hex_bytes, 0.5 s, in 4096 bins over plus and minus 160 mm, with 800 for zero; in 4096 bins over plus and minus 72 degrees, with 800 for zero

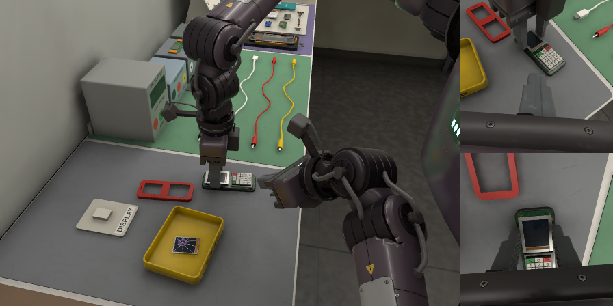R -20 520 547, 1 100 0, 8 0 100, 37. L 71 457 463, -51 64 57, 75 0 66, 0. Base. Camera 544, 1 65 76, 100 -1 0

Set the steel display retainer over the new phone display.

8008008008017FD800879800800800800800800FF4800800800
